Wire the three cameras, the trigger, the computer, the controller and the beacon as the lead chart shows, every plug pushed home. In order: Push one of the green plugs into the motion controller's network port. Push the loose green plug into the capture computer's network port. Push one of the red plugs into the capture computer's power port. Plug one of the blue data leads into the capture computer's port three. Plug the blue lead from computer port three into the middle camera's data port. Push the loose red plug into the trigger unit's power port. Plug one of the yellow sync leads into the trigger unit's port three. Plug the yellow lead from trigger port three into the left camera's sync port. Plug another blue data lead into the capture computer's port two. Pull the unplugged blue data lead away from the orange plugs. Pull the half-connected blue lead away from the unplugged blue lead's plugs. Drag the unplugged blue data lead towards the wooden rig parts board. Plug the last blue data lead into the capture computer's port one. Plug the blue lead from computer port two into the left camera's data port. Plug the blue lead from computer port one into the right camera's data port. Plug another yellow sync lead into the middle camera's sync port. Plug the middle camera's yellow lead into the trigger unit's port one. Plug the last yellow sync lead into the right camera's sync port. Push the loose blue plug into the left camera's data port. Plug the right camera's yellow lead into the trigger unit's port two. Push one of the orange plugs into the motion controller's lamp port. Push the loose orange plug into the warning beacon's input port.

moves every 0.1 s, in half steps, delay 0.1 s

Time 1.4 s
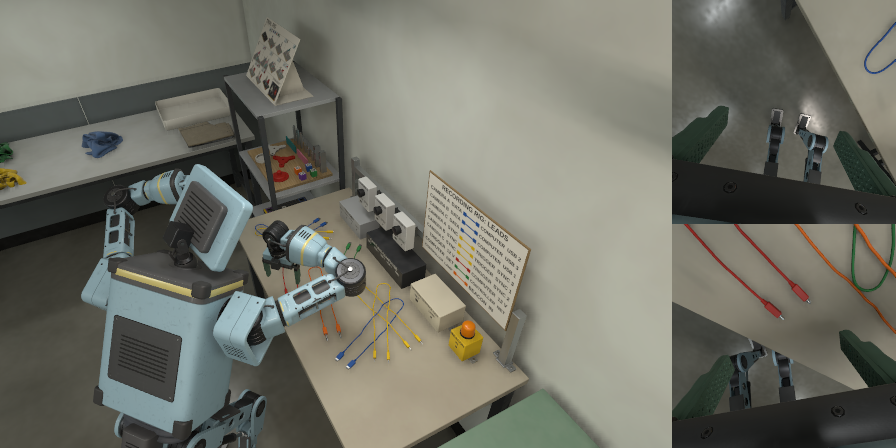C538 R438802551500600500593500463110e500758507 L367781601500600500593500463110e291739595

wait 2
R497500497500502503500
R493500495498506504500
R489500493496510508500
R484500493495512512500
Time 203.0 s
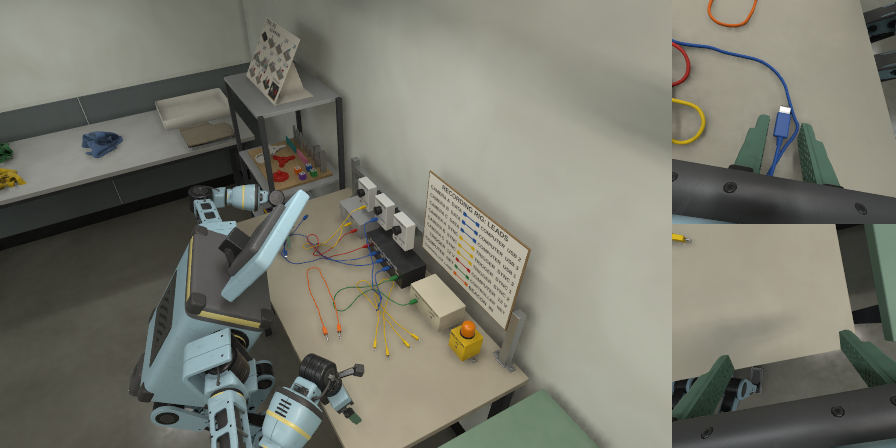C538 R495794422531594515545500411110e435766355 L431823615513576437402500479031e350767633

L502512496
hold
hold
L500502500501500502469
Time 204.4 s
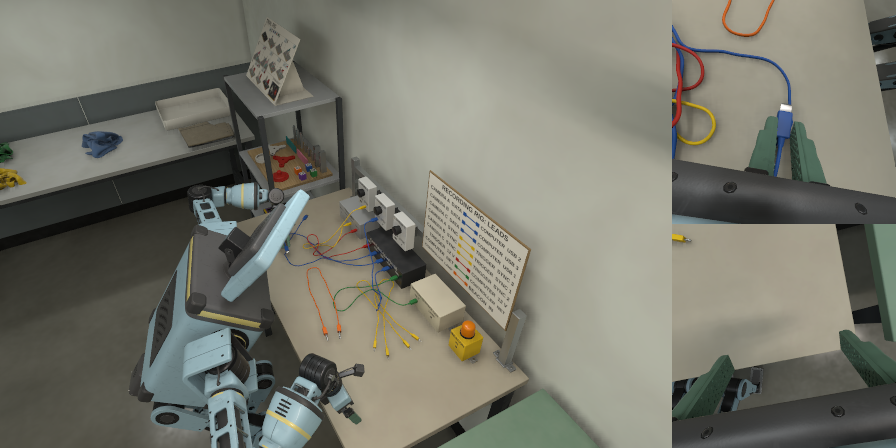C538 R495794422531594515545500411110e435766355 L434816614518577439404500472015e349766633

L533432511500464500500
L532458510500462500500
L532476510499462498500
L530484511499462498500
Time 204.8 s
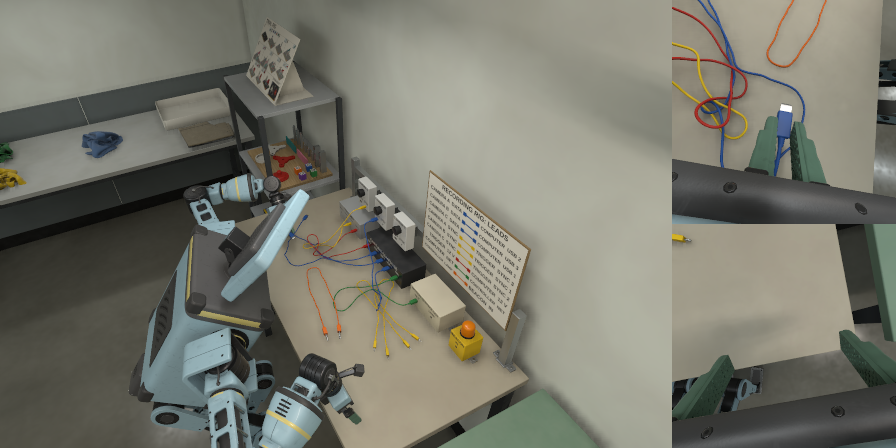C538 R495794422531594515545500411110e434766355 L441801617535577446416500445015e346766631

L532486513500462500500
L530484511500460500500
L530484511500460500500
L530486511500462500500e500500500
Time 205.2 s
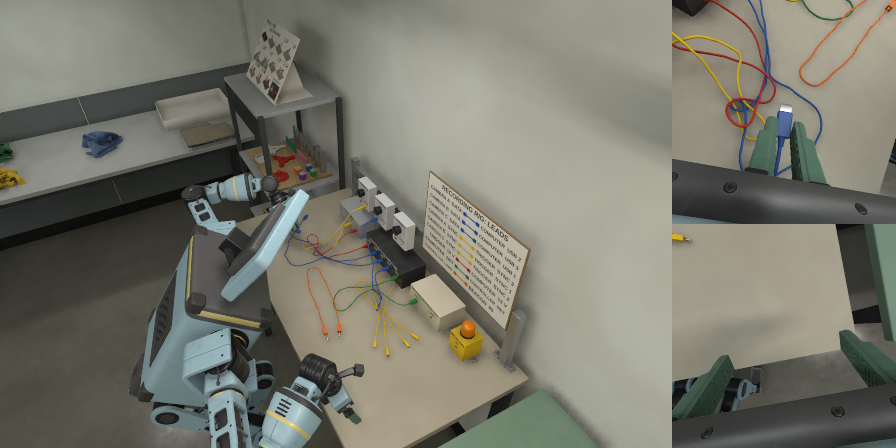C538 R495794422531594515545500411110e434766355 L447798619547577456433499426015e345765631

L529486512502462499500
L529484512502462499500
L529486512500462500500
L529486512500462500500
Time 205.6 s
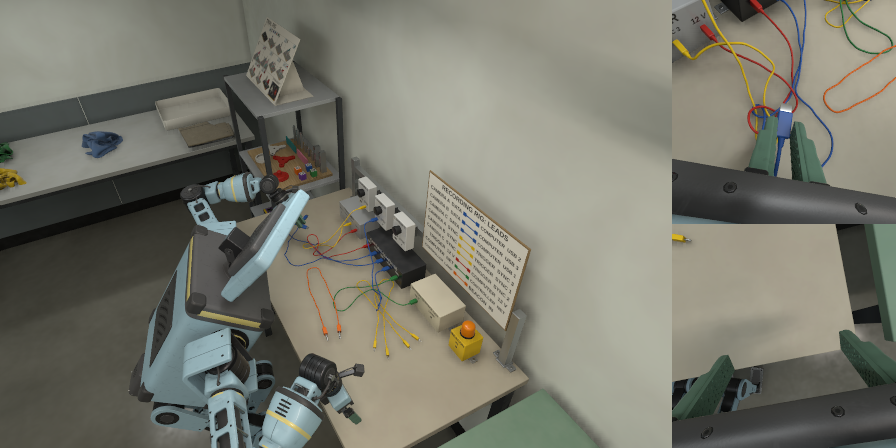C538 R495794422531594515545500411110e435766355 L453795621558577472456500410015e345764631

L529486512500462500500
L527484514500460500500
L526484512500460500500
L526486512500462500500
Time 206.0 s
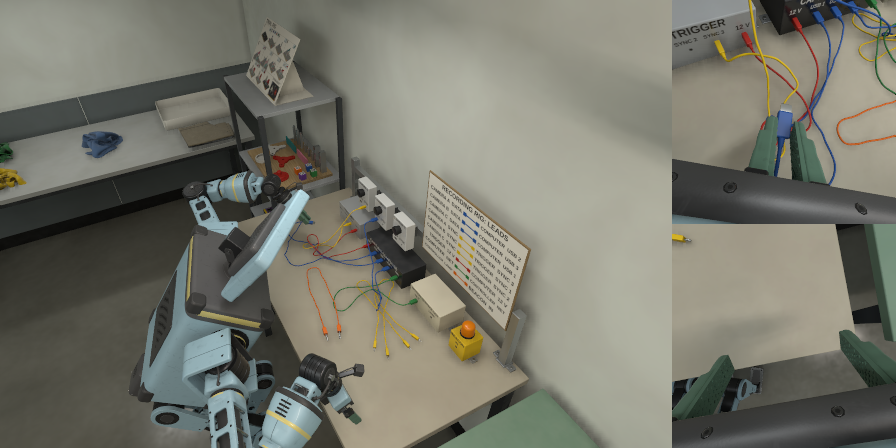C538 R495794422531594515545500411110e435766355 L460791624563577492488500401015e350761633

L526486512500462500500
L526486512500460500500e540506519
L524486513500460500500e544512521
L529486515500462500500
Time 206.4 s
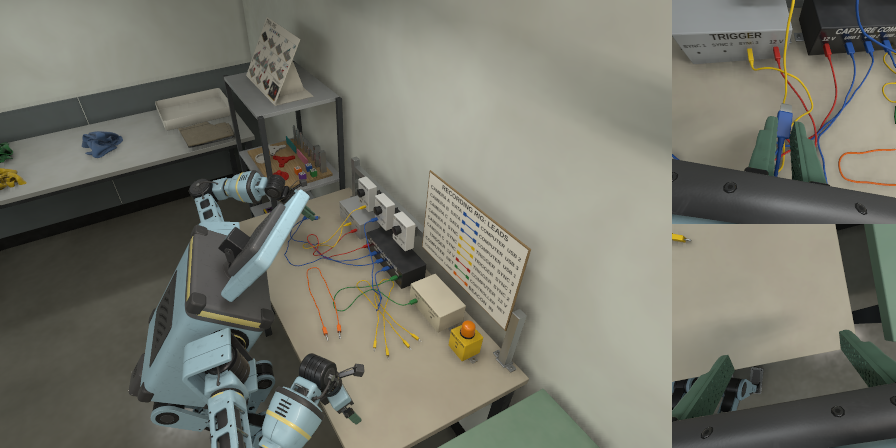C538 R495794422531594515545500411110e435766355 L465788627563577510516500401015e358762636

L535486517502462499500
L559490529500468500500
L583494542500476500500
L597502549
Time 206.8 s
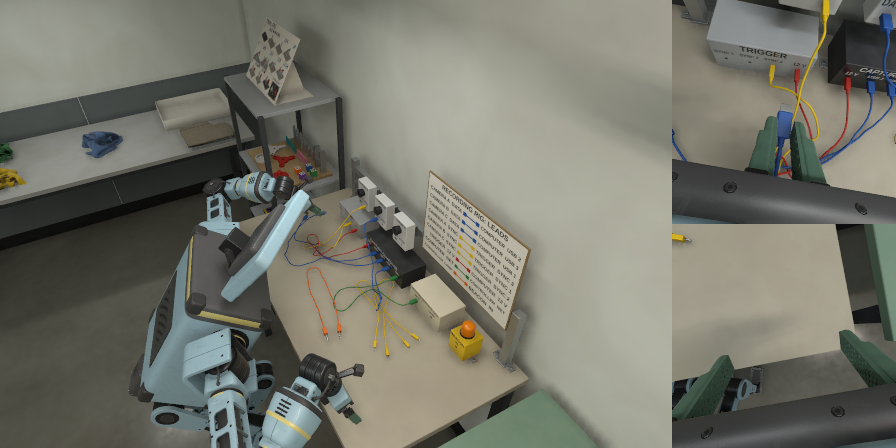C538 R495794422531594515545500411110e435766355 L476786632559577525540499408015e376766641

L600504549
L595504548
L589504543
L567504532e561508495
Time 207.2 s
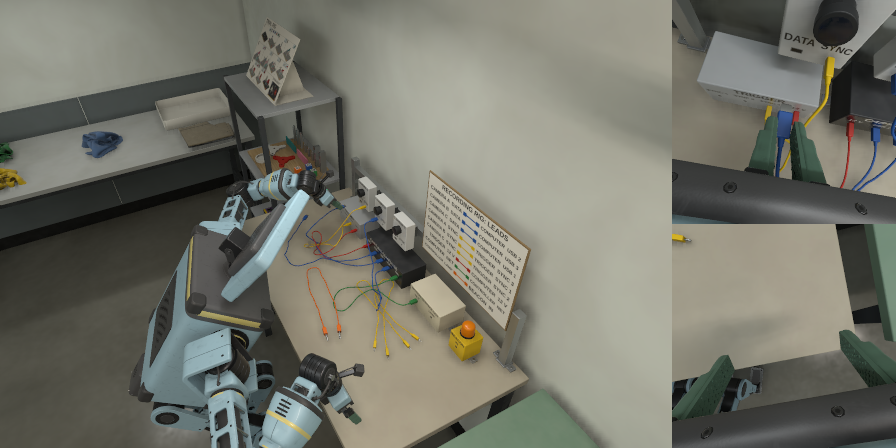C538 R495794422531594515545500411110e435766355 L496786642558577527543499410015e396771642

L542502522502500499500e536502496
L518498511e519500497
Le504500499
L500500500
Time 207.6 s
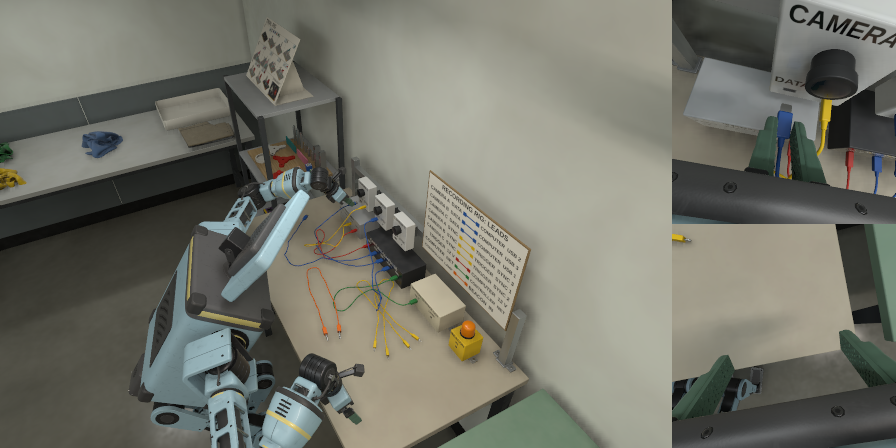C538 R495794422531594515545500411110e434766355 L504786646558577528543500410015e401771641

hold
L503500500
L510500505499498498500
L516500510497498497500
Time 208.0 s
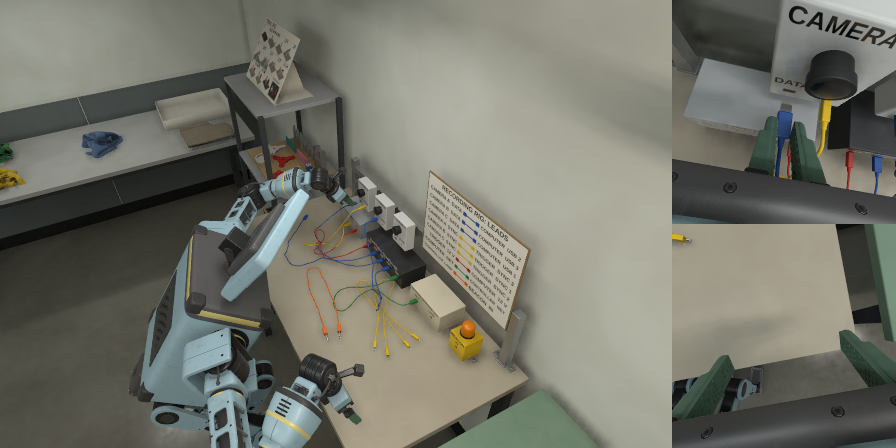C538 R495794422531594515545500411110e434766355 L505786646558576527543500410015e401771641

L519500510
L518500509499500498500
L518500509500500497500
L519502510
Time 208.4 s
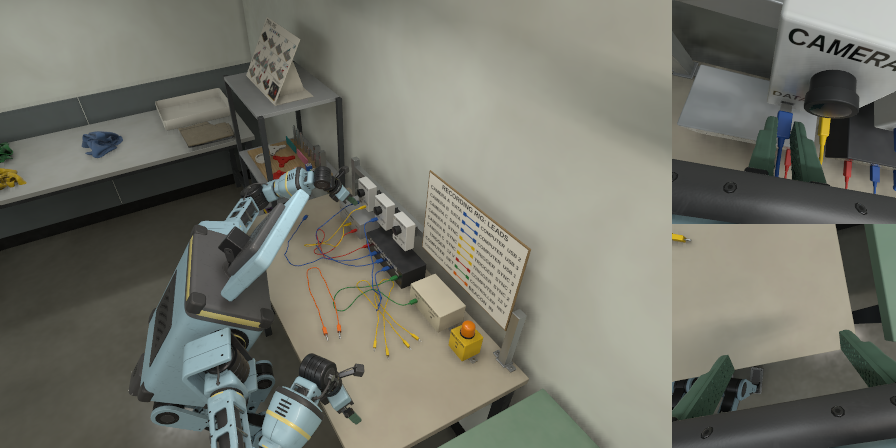C538 R495794422531594515545500411110e434766355 L508786648559576527544497410015e404772640

L523504512503498495500
L527504514
L522506513503500495500
L516504510
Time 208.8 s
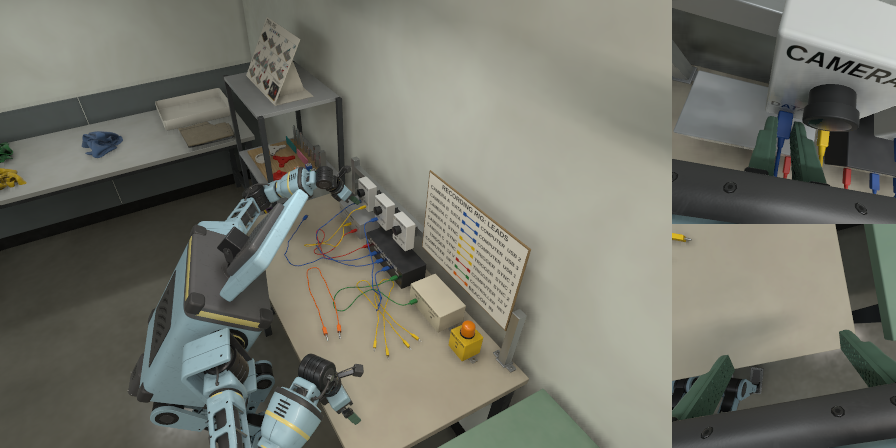C538 R494794422531594516545500411110e434766355 L510787649559576527544498410015e406772640

hold
hold
L511502507502500496500
L505502503502500499500
L501500502500500500500
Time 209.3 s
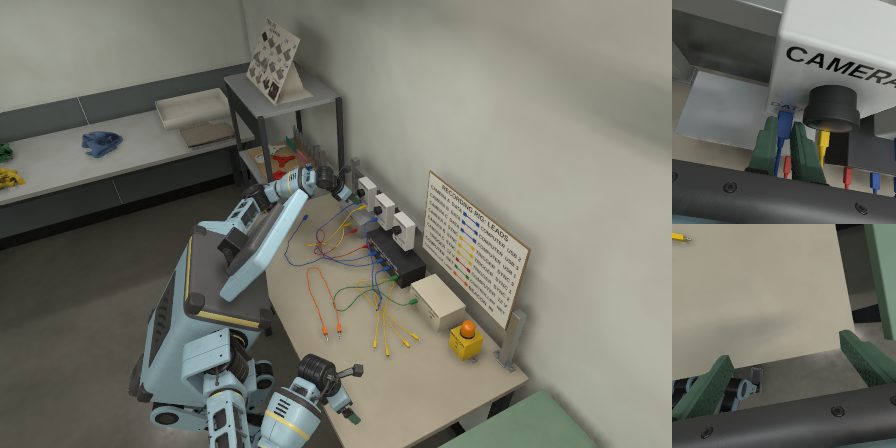C538 R494794422531594516545500411110e434766355 L510787649559576527544497410015e406772640

L499500498
L499500498500500500500
hold
hold
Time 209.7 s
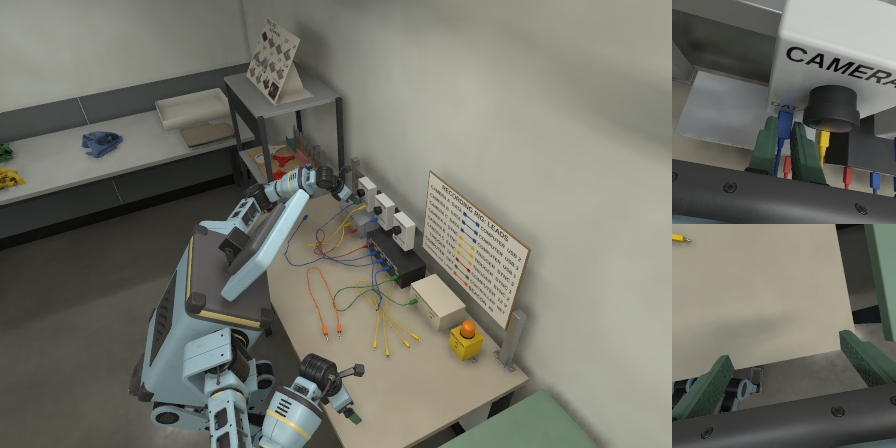C538 R495794422531594515545500411110e434766355 L510786649559576527544498410015e406772640

L499500498500500500516
hold
hold
hold
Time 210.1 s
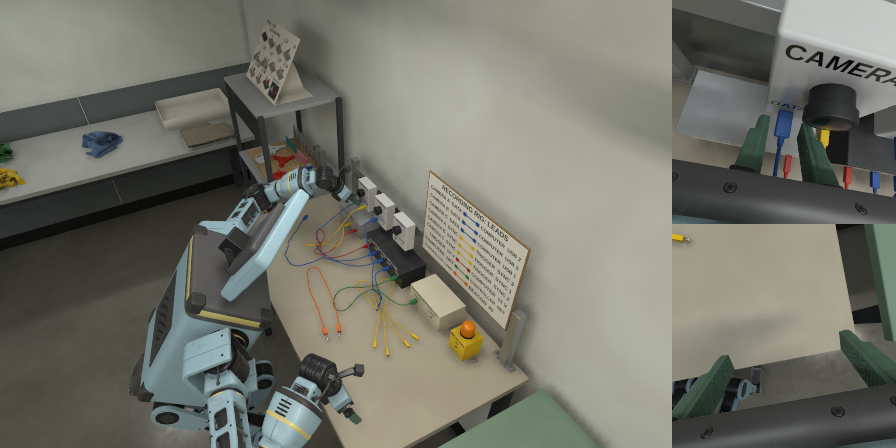C538 R495794422531594515545500411110e434766355 L510786649559576527544498410031e406772640

L499498498
L492490496
L482480491
L471470488
L466466484
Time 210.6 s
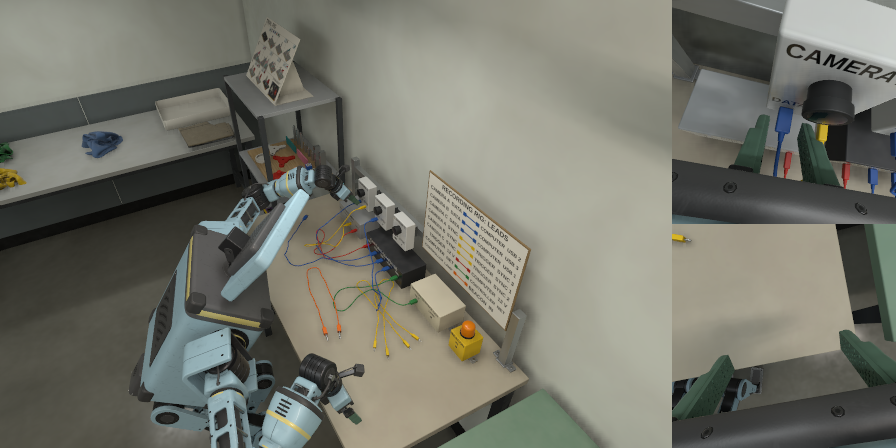C538 R495794422531594515545500411110e434766355 L507784647559576527544498410031e403771641

L473472486
L482482491
L492492496
hold
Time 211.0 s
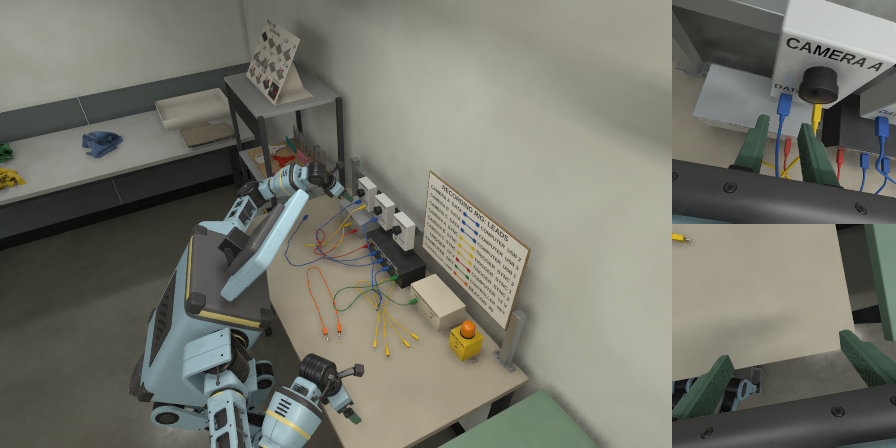C538 R495794422531594515545500411110e434766355 L502778645559576527544498410031e401770641

hold
L482500491
L461498478
L433496468501500502500
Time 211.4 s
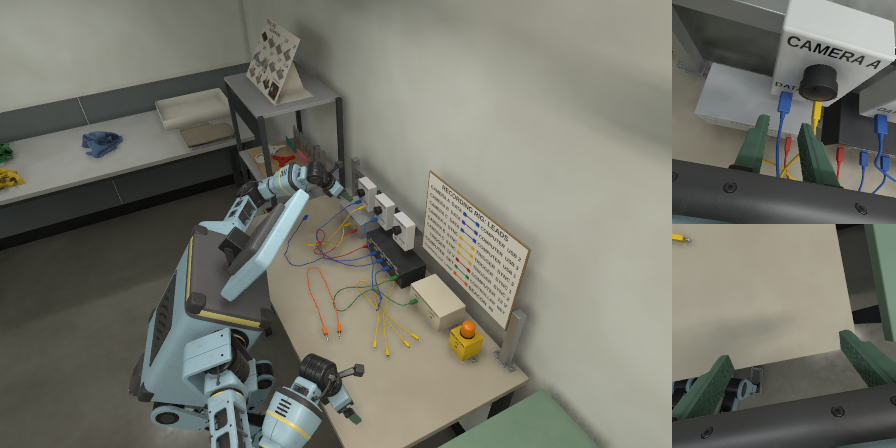C538 R495794422531594515545500411110e434766355 L501778644559576527544498410031e399770641

L415496459
L404498455501498502500
L402504462501496502500
L404522489501488502500e403482491
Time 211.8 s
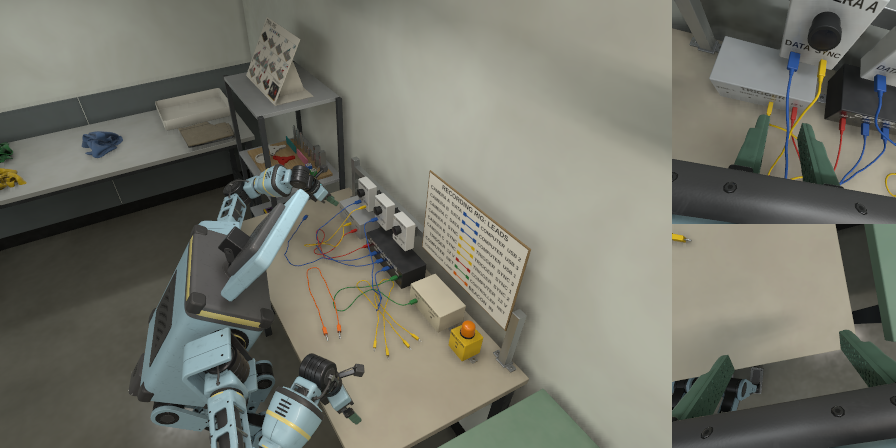C538 R495794422531594516545500411110e434766355 L481778635558576529545499411031e379765642

L412542520500478503500
L429556550498470501500
L445566568498466501500
L454570579500464503500
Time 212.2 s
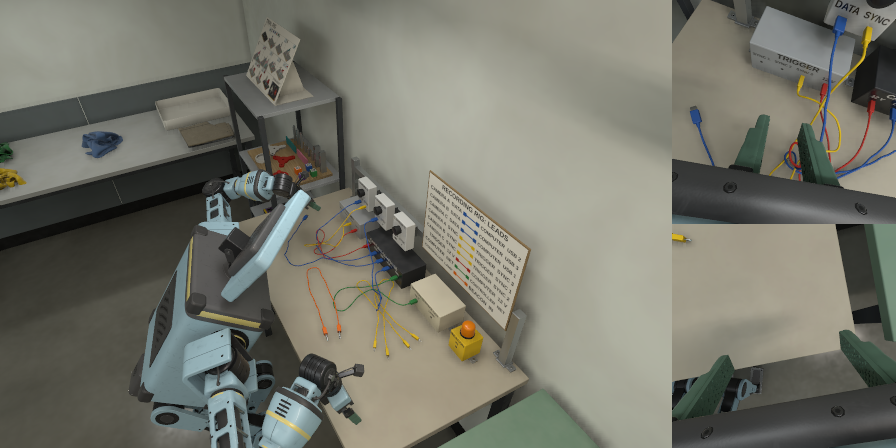C538 R495794422531594516545500411110e435766355 L464787641552576539560500420031e362762638

L455570580501462502500
L455570580500462500500e477496491
L455568577500466500500e484498493
L457560570500474500500e486498493
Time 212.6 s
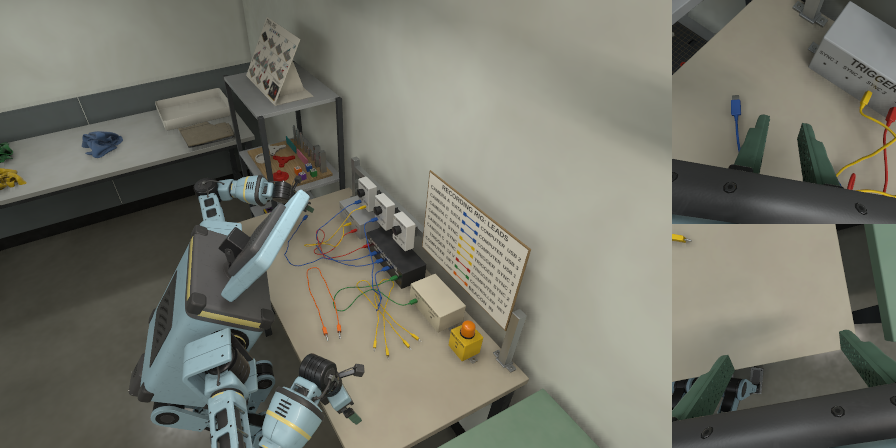C538 R495794422531594516545500411110e435766355 L455803659539577551579500439031e356761636

L464552559501482502500
L475536542500490500500
L485522523500494500500
L495508510
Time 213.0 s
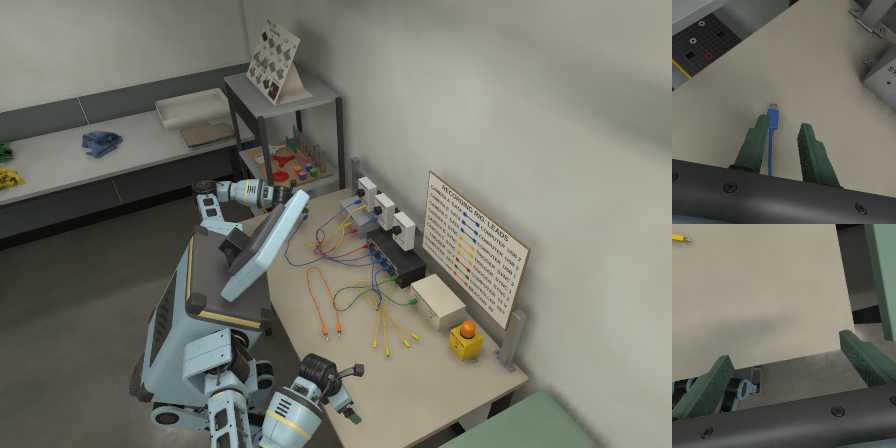C538 R495794422531594515545500411110e435766355 L449812670533577555586500449031e355760635

hold
hold
hold
L501518504500496500500
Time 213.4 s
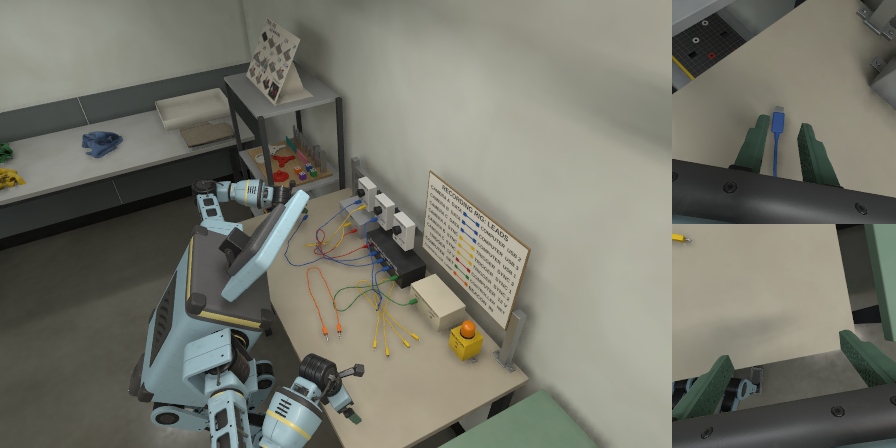C538 R495794422531594515545500411110e435766355 L448813670532577556587500450031e355760635

L501536507500490500500
L502542509500488500500
L502536509500490500500
L504530507
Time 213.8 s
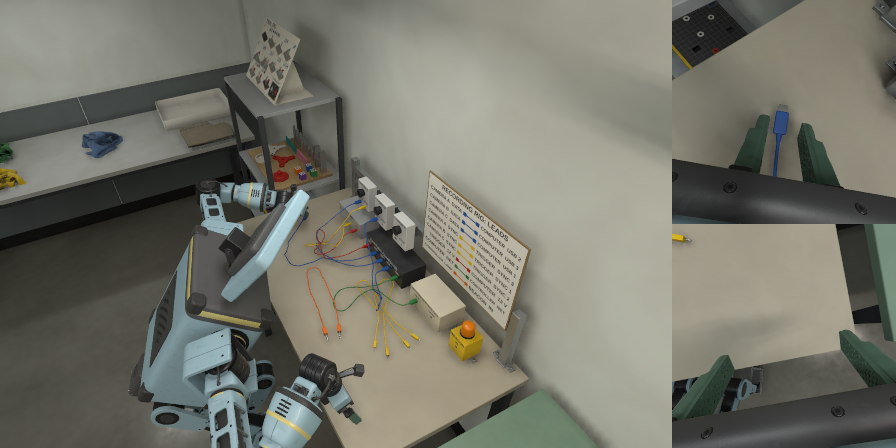C538 R495794422531594515545500411110e435766355 L449821672528577558590500456031e359761637

L502524509500498500500
L502522506
L502518506
L501510504
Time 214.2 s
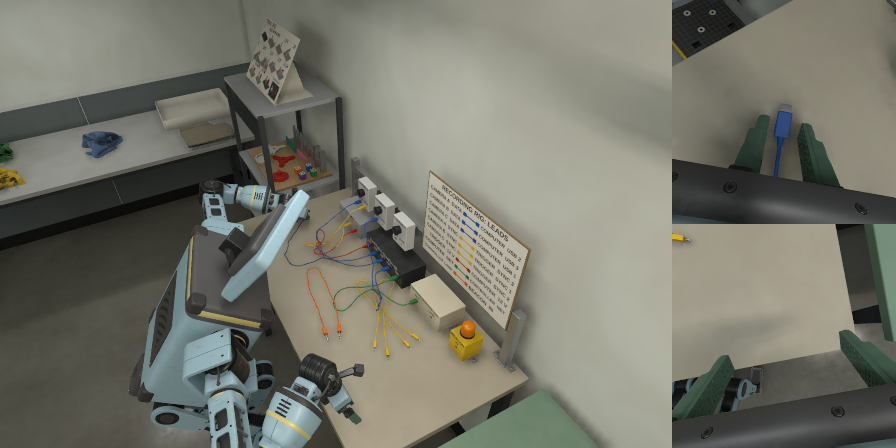C538 R495794422531594515545500411110e435766355 L450825674528577558590500457031e361762637

hold
L500500500500500500469
hold
hold
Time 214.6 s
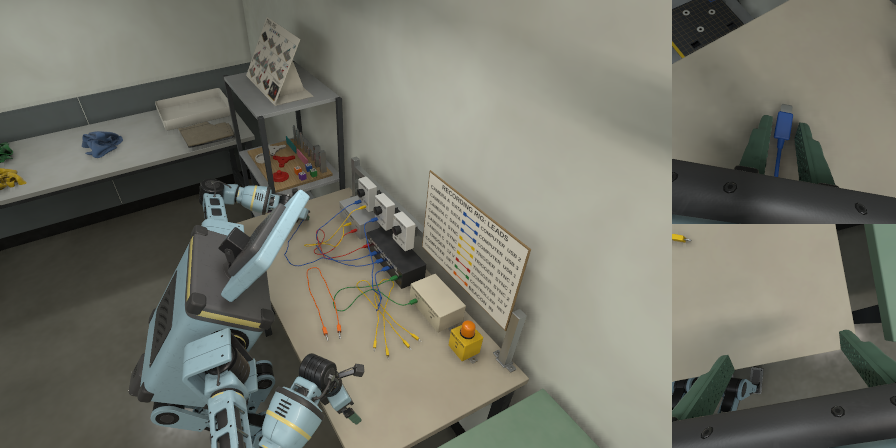C538 R495794422531594515545500411110e435766355 L450826674528577558590500457015e361762637

hold
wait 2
L499480496
L496456493
L494430487
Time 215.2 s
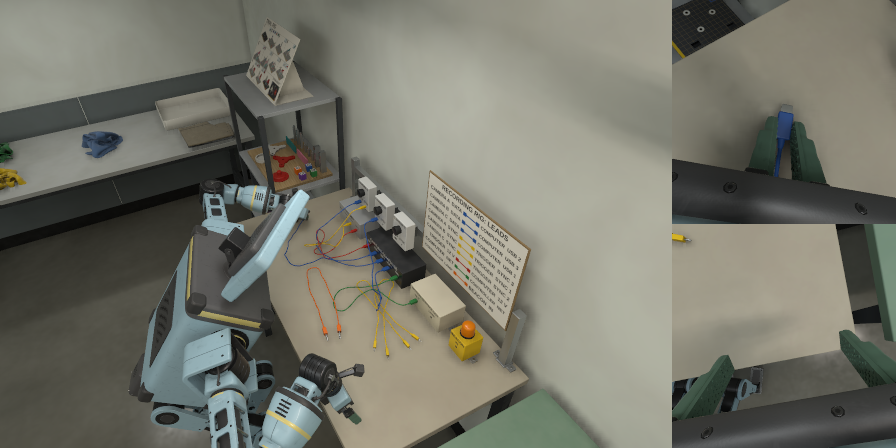C538 R495794422531594515545500411110e435766355 L449823673528577558590500457015e359761637

L498418479500502500500e481500493
L505420462500510500500e481502493
L513430447500520500500
L521442432500530500500
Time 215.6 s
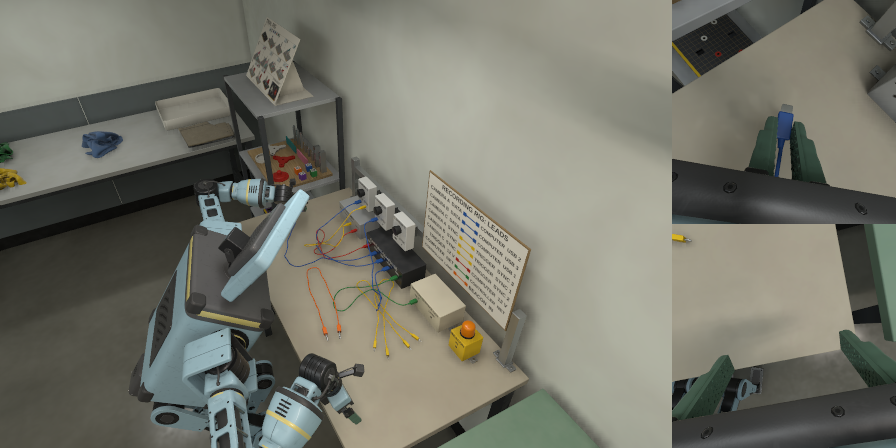C538 R495794422531594515545500411110e435766355 L449807667531577556588500452015e355761635

L526450423500536500500
L528456419500536500500
L530458417500536500500
L535464418500532500500
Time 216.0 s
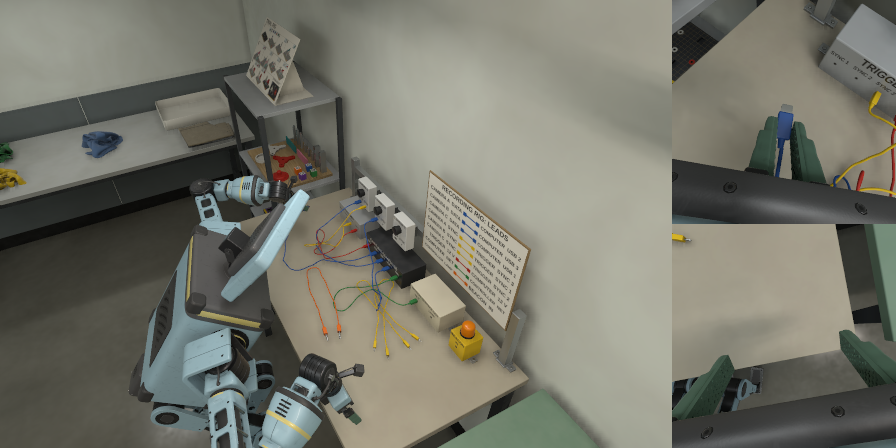C538 R495794422531594515545500411110e435766355 L454796650544576547573500432015e355760635

L541474418498524501500
L546482419498518501500
L549488419499514498500
L551490418499514498500
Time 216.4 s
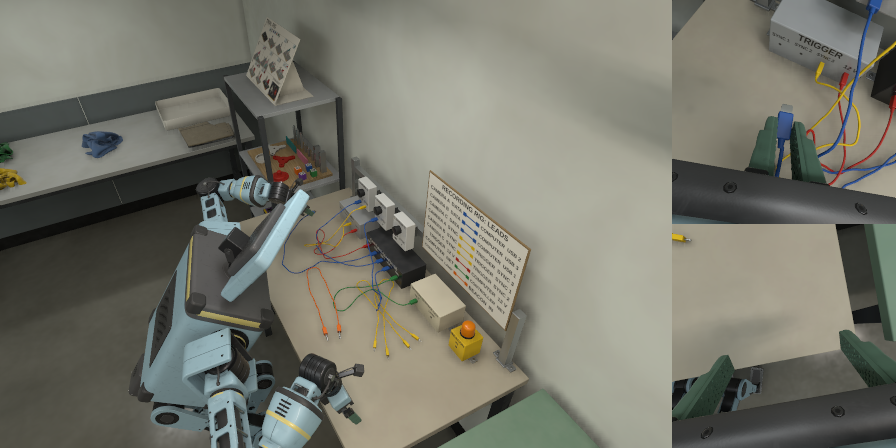C538 R495794422531594515545500411110e435766355 L463791633551577539560501420015e366763639

L551490420500512500500
L551490420500512500500
L552490419500512500500
L551490418500514500500e608516500
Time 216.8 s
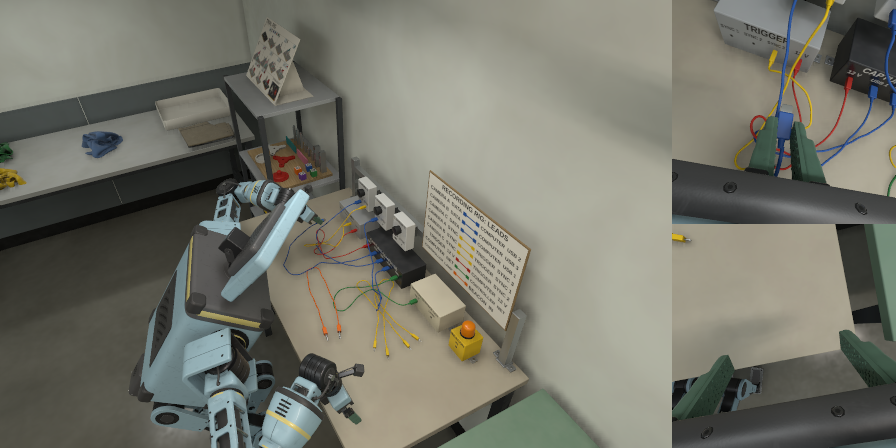C538 R495794422531594515545500411110e435766355 L473788615555577534553500415015e388769642

L549490419500514500500e606510492
L549488419500512500500e606510486
L551490415500510500500e616506473
L553494408500506500500e622504462
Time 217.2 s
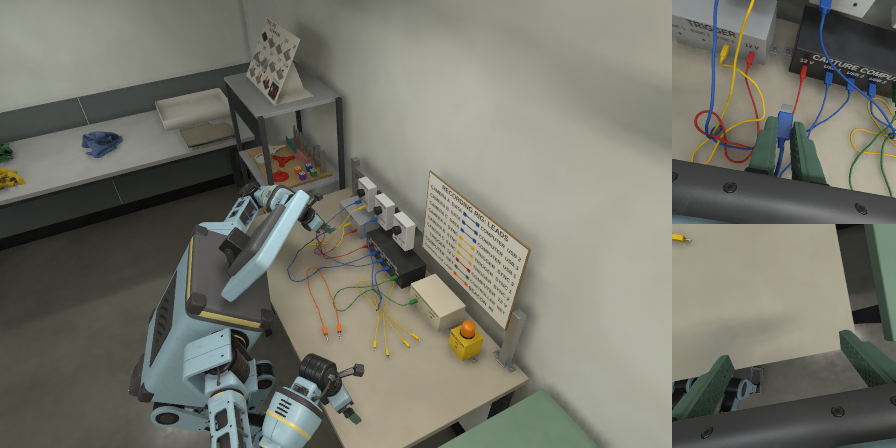C538 R495794422531594515545500411110e435766355 L484786598557577529545500411015e412770639

L553496402e623492451
L558500401e612468444
L564502409e592450445
L580504440e568458453
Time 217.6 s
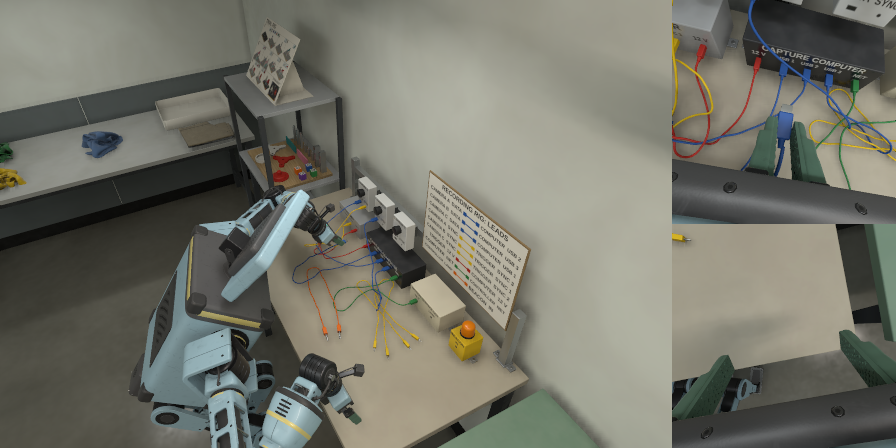C538 R495794422531594515545500411110e435766355 L496785577558577528543501410015e436765627

L596504474e550478460
L603506513e531496474
L603504538
L599506552
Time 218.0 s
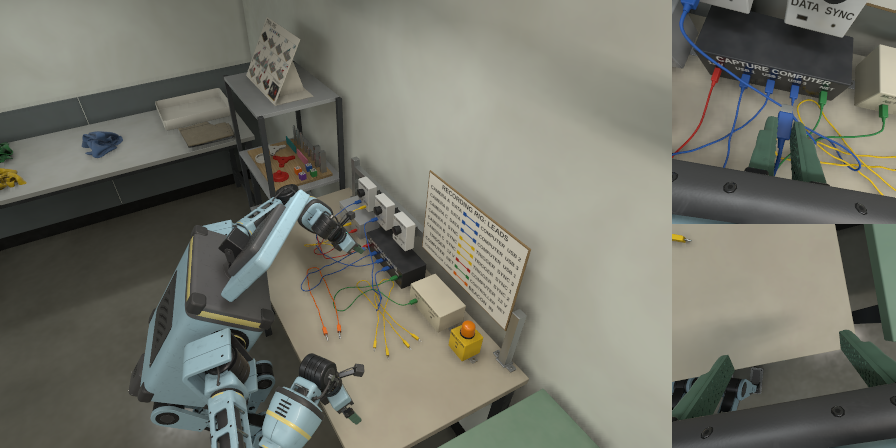C538 R495794422531594515545500411110e435766355 L516786573557577528544501410015e444762620

L591504551
L569502538
L543502523
L519502513
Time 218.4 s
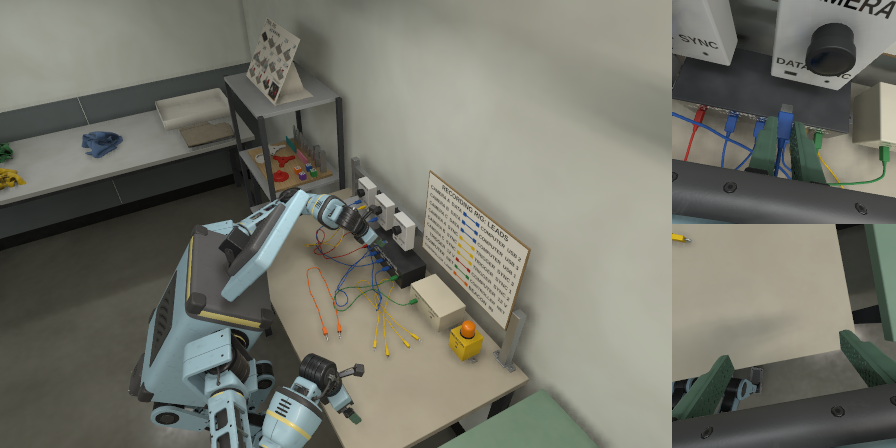C538 R495794422531594515545500411110e435766355 L533787581557577528543500410015e447764617

hold
L501500504
hold
L501500502
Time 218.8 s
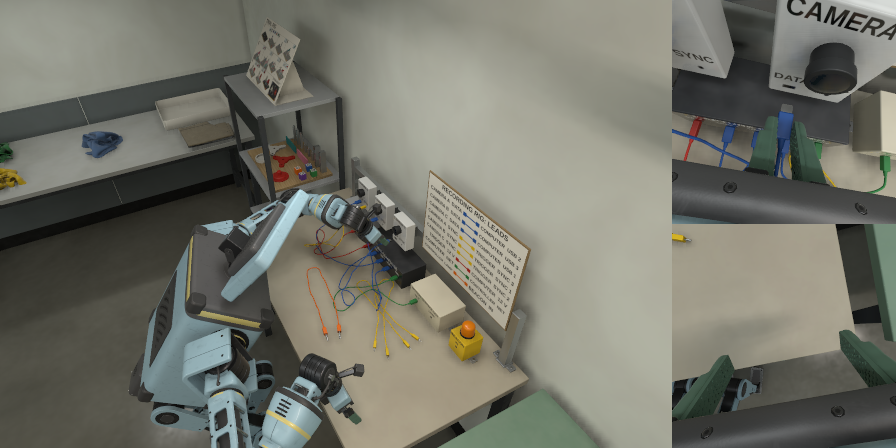C538 R495794422531594515545500411110e434766355 L534787583558577528543500410015e447764617

L508500506
L516500513
L518500511
L515500508
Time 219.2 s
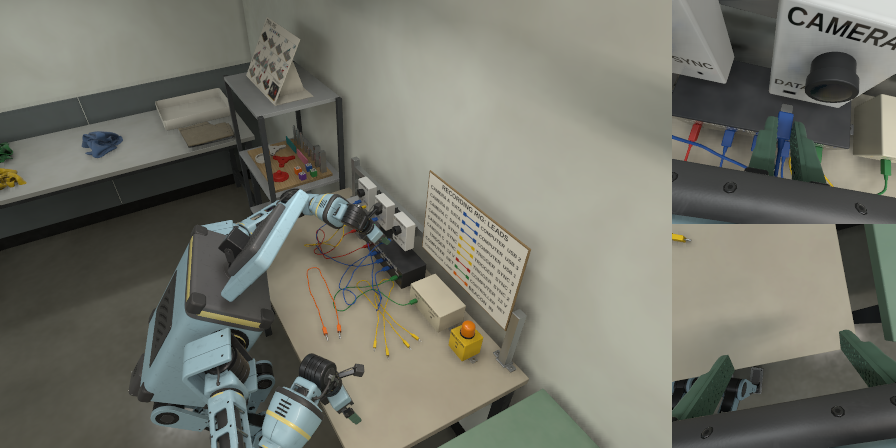C538 R495794422531594515545500411110e434766355 L537787584558577528543500410015e448764617

L514500507499498498500
L515500508
L516502510503500497500
L519502510505500496500
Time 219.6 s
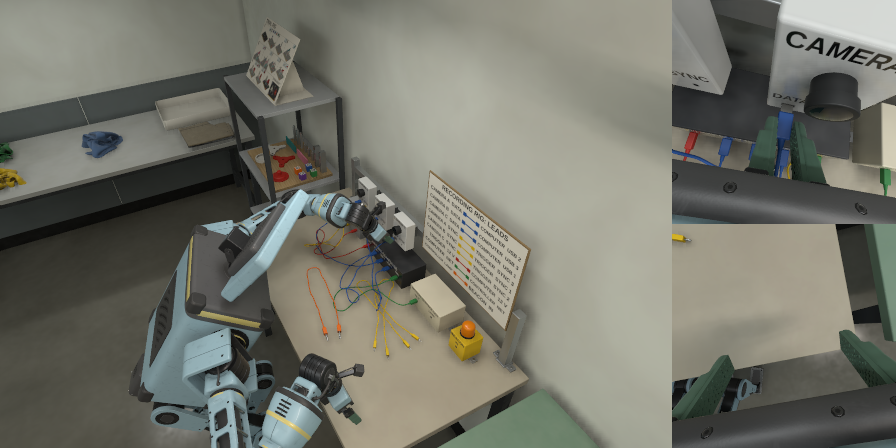C538 R495794422531594515545500411110e434766355 L540787586558577528544499410015e449764616

L522504513503500495500
L523504515
L516504510502500496500
hold
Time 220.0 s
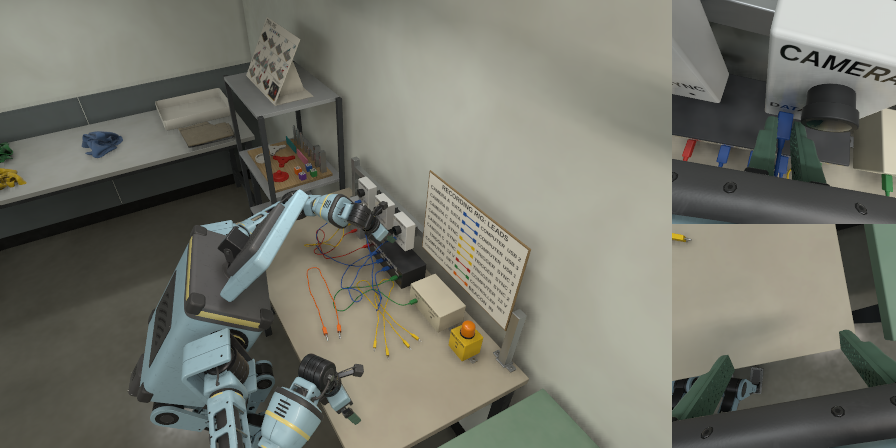C538 R494794422531594516545500411110e434766355 L541787586559576528543500410015e449765615

hold
L511502507
L505502503500500497500
L501500502500500500500
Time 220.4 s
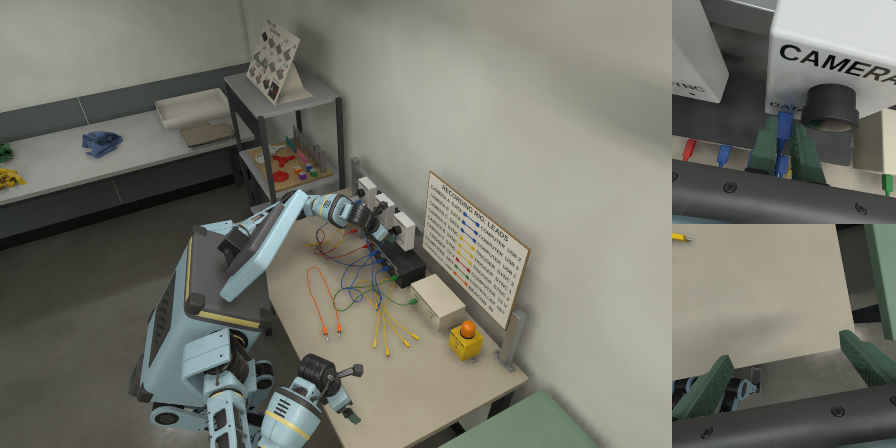C538 R494794422531594516545500411110e435766355 L541787586559575529543500410015e449765615

L497498500
L499498498500500500500
hold
hold
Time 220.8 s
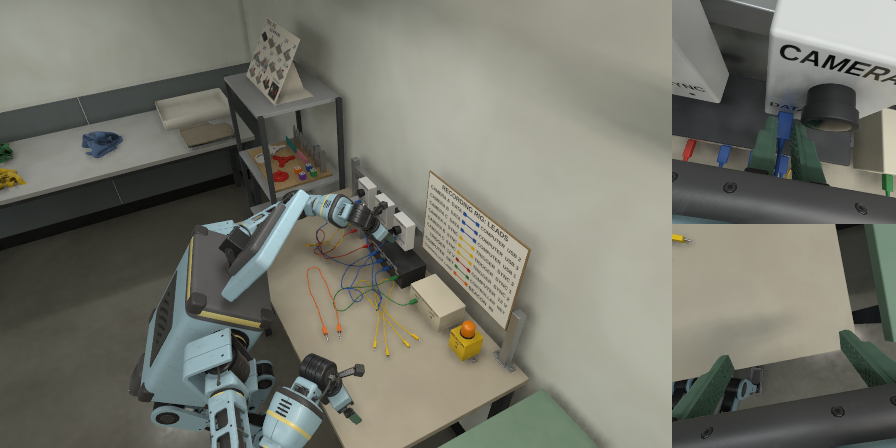C538 R495794422531594515545500411110e435766355 L541787586559576528543500410015e449765615

L499498498500500500516
hold
hold
hold
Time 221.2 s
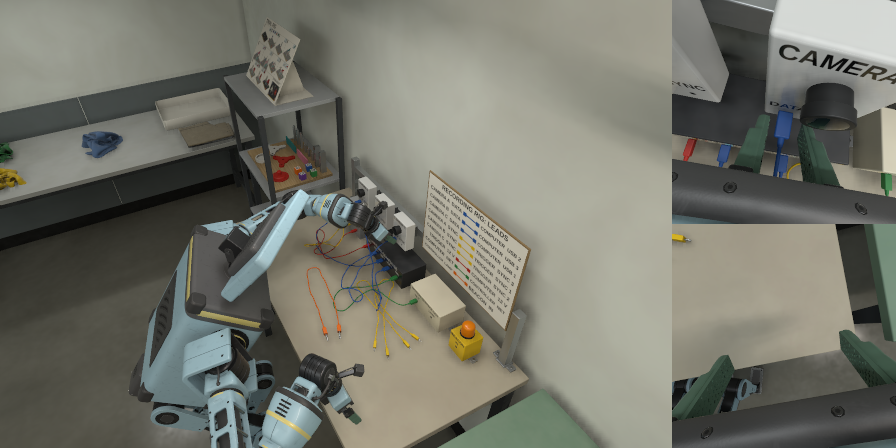C538 R495794422531594515545500411110e434766355 L541787586559576528543500410031e449765615

L494496500
L486488493
L477476488
L467466483
L469466485
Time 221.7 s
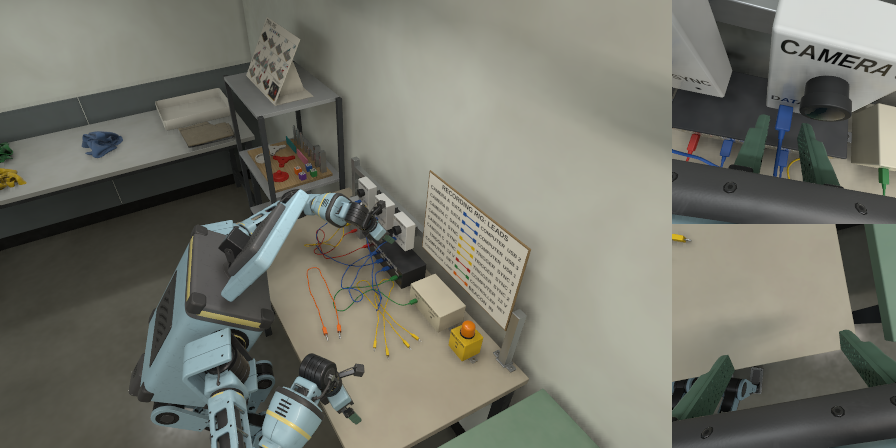C538 R495794422531594515545500411110e434766355 L537783584559576528543500410031e448763616

L478478490
L488488495
hold
hold
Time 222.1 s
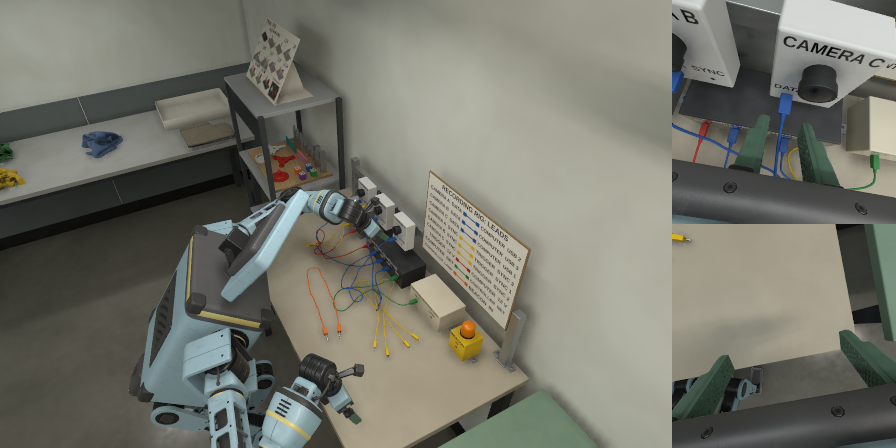C538 R495794422531594515545500411110e434766355 L533779582559576528543500410031e447761617

hold
L484500490
L463498481
L437498469e485492513
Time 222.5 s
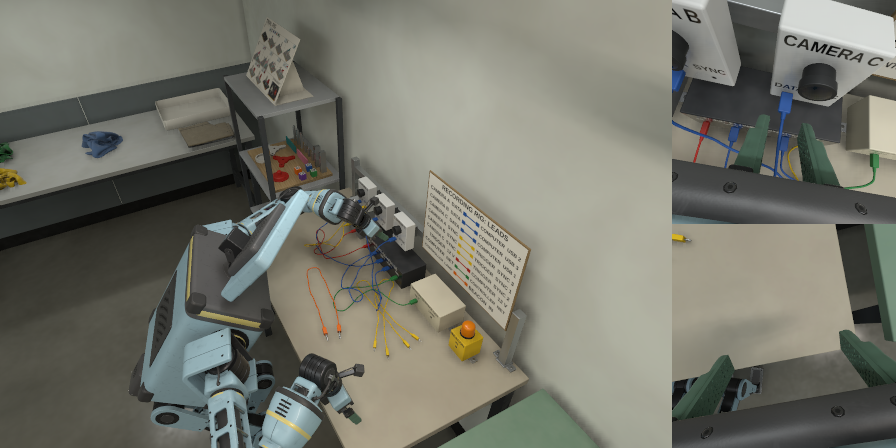C538 R495794422531594515545500411110e434766355 L530779581559576528543500410031e446762618

Re500500500 L420498461498500501500
L408498457
L404500458e480482517
L403502475498506504500e465470527
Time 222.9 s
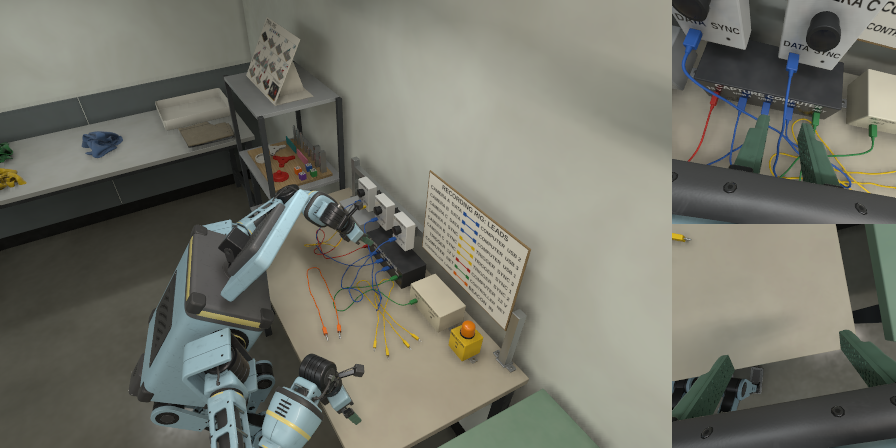C538 R495794422531594515545500411110e434766355 L513778573559576528543500410031e442759621

L400512496498512510500e444484539
L404520526496518517500
L412526548496524520500
L418528561496526520500
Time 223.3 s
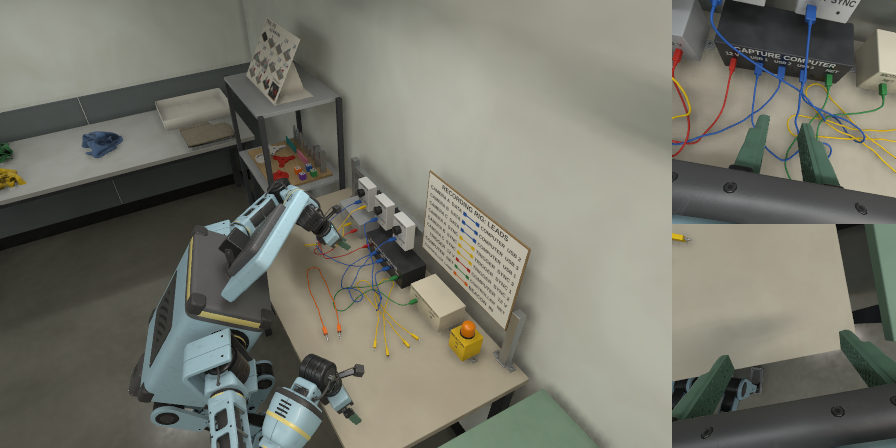C538 R495794422531594516545500411110e435766355 L493781575555581521534502406031e427759632

L419532566496526520500
L421530564494528521500
L421530564494528521500
L422530566496526520500
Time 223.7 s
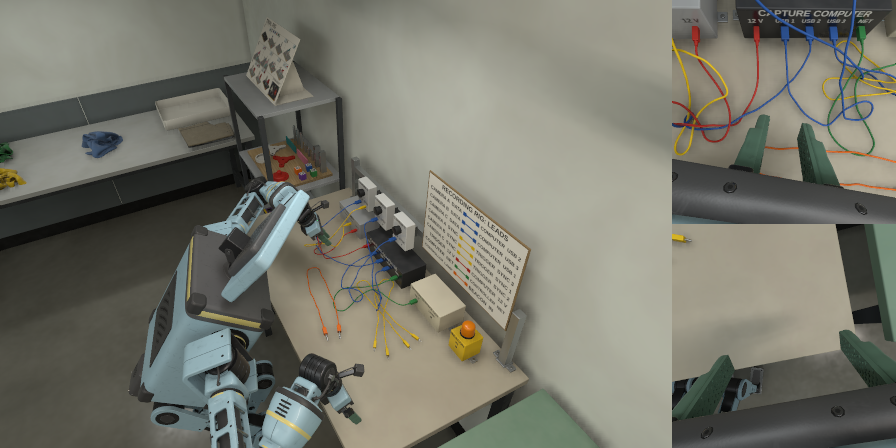C538 R495794422531594516545500411110e435766355 L476788589546588508513502401031e400764641

L424528565497524518500
L431522558497520515500
L442514549498514510500
L460508534500508506500
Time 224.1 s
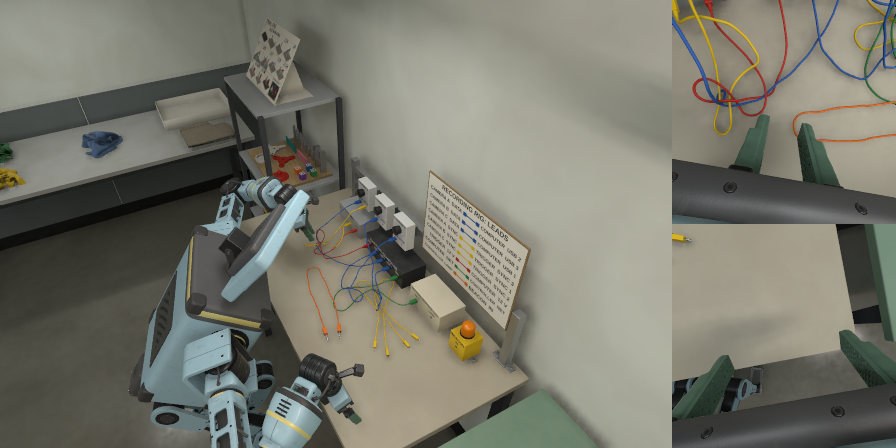C538 R495794422531594516545500411110e435766355 L460793602536593499497500400031e377766641

L479504518
L492502506
hold
hold
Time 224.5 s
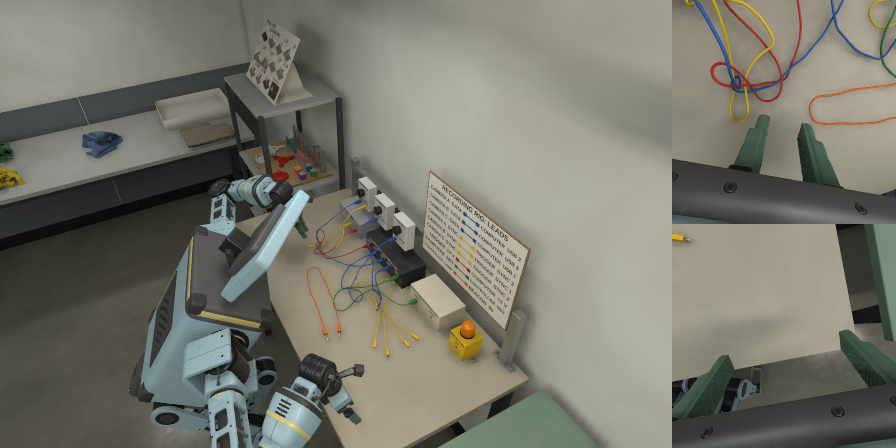C538 R495794422531594515545500411110e435766355 L456794605535594498495500400031e372766641

B500500501
B499504506
B498511516
B497519527
B496526537
